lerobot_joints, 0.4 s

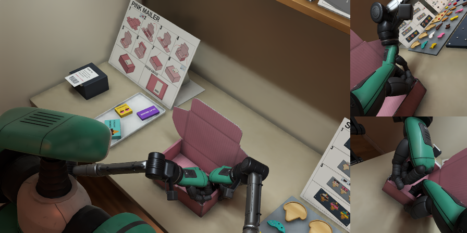R joints 63 36 -54 80 91 -77 -63, 537 -116 32, 0 0 -100, -5 100 0, 5, tips 13 38 123, 22 58 124, 4 58 124, -12 56 121, -28 57 109. L joints 44 14 -55 110 16 -74 32, 477 -95 58, 12 -12 -99, -83 53 -17, 0, tips 36 -70 95, 21 -42 64, 5 -40 64, -10 -37 58, -22 -38 54. Torso joints 196. Base. Camera -252 -645 1250, 55 49 -68, 67 -74 0
{"right_j1.pos": 62.8, "right_j2.pos": 36.3, "right_j3.pos": -53.6, "right_j4.pos": 80.0, "right_j5.pos": 91.3, "right_j6.pos": -77.3, "right_j7.pos": -62.7, "right_grip.pos": 5, "right_thumb_x.pos": 13.4, "right_thumb_y.pos": 37.9, "right_thumb_z.pos": 123.1, "right_index_x.pos": 21.5, "right_index_y.pos": 57.9, "right_index_z.pos": 124.3, "right_middle_x.pos": 4.5, "right_middle_y.pos": 57.6, "right_middle_z.pos": 124.4, "right_ring_x.pos": -12.3, "right_ring_y.pos": 56.3, "right_ring_z.pos": 121.4, "right_little_x.pos": -27.5, "right_little_y.pos": 57.0, "right_little_z.pos": 109.1, "left_j1.pos": 43.8, "left_j2.pos": 14.3, "left_j3.pos": -55.3, "left_j4.pos": 110.1, "left_j5.pos": 15.5, "left_j6.pos": -73.7, "left_j7.pos": 32.4, "left_grip.pos": 0, "left_thumb_x.pos": 36.2, "left_thumb_y.pos": -70.5, "left_thumb_z.pos": 95.4, "left_index_x.pos": 20.6, "left_index_y.pos": -42.1, "left_index_z.pos": 63.7, "left_middle_x.pos": 5.2, "left_middle_y.pos": -40.5, "left_middle_z.pos": 64.0, "left_ring_x.pos": -10.1, "left_ring_y.pos": -37.5, "left_ring_z.pos": 58.5, "left_little_x.pos": -22.0, "left_little_y.pos": -37.7, "left_little_z.pos": 54.5, "t1.pos": 196.5, "forward.pos": 0.0, "left.pos": 0.0, "turn_left.pos": 0.0}

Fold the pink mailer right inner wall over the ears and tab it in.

{"right_j1.pos": 63.2, "right_j2.pos": 35.9, "right_j3.pos": -53.6, "right_j4.pos": 79.4, "right_j5.pos": 91.5, "right_j6.pos": -77.6, "right_j7.pos": -62.8, "right_grip.pos": 0, "right_thumb_x.pos": 15.7, "right_thumb_y.pos": 46.4, "right_thumb_z.pos": 120.8, "right_index_x.pos": 20.5, "right_index_y.pos": 52.9, "right_index_z.pos": 122.4, "right_middle_x.pos": 4.4, "right_middle_y.pos": 56.2, "right_middle_z.pos": 123.9, "right_ring_x.pos": -11.7, "right_ring_y.pos": 53.4, "right_ring_z.pos": 120.2, "right_little_x.pos": -27.4, "right_little_y.pos": 56.9, "right_little_z.pos": 109.1, "left_j1.pos": 43.4, "left_j2.pos": 14.1, "left_j3.pos": -56.4, "left_j4.pos": 107.6, "left_j5.pos": 14.4, "left_j6.pos": -73.3, "left_j7.pos": 32.3, "left_grip.pos": 0, "left_thumb_x.pos": 28.8, "left_thumb_y.pos": -57.1, "left_thumb_z.pos": 110.0, "left_index_x.pos": 20.1, "left_index_y.pos": -41.6, "left_index_z.pos": 63.8, "left_middle_x.pos": 5.2, "left_middle_y.pos": -39.7, "left_middle_z.pos": 64.2, "left_ring_x.pos": -10.2, "left_ring_y.pos": -37.5, "left_ring_z.pos": 58.4, "left_little_x.pos": -21.8, "left_little_y.pos": -37.8, "left_little_z.pos": 54.5, "t1.pos": 195.5, "forward.pos": -0.1, "left.pos": 0.1, "turn_left.pos": 0.0}
